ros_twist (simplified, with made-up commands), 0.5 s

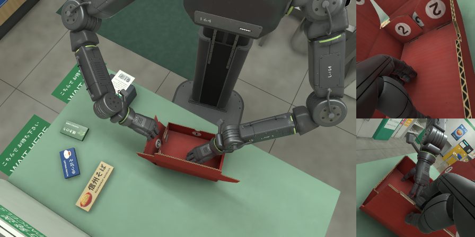R 393 -159 127, 1 20 -98, 0 98 20, 0, tips 12 33 104, 17 42 104, 3 43 104, -11 43 103, -24 44 93. L 402 28 14, 2 -2 -100, -56 83 -2, 75, tips 12 5 105, 18 -83 105, 4 -83 105, -11 -84 103, -23 -82 89. Base. Camera 687 18 1080, -36 -10 -93, -29 96 1

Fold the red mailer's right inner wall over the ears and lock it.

right_twist: {linear: {x: 0.001, y: 0.056, z: 0.011}, angular: {x: -0.10, y: 0.00, z: 0.01}}
right_gripper: {position: 0.000}
right_thumb: {thumb_x: -0.010, thumb_y: -0.070, thumb_z: 0.040}
right_index: {index_x: 0.000, index_y: 0.030, index_z: 0.014}
right_middle: {middle_x: -0.002, middle_y: 0.019, middle_z: 0.008}
right_ring: {ring_x: -0.002, ring_y: 0.018, ring_z: 0.007}
right_little: {little_x: -0.002, little_y: 0.012, little_z: 0.002}
left_twist: {linear: {x: 0.000, y: 0.001, z: 0.000}, angular: {x: 0.00, y: 0.00, z: 0.00}}
left_gripper: {position: 0.077}
left_thumb: {thumb_x: 0.000, thumb_y: 0.000, thumb_z: 0.000}
left_index: {index_x: 0.000, index_y: 0.000, index_z: 0.000}
left_middle: {middle_x: -0.002, middle_y: -0.003, middle_z: -0.001}
left_ring: {ring_x: 0.000, ring_y: 0.000, ring_z: 0.000}
left_little: {little_x: 0.000, little_y: 0.000, little_z: 0.000}
cmd_vel: {linear: {x: 0.000, y: 0.000}, angular: {z: 0.000}}
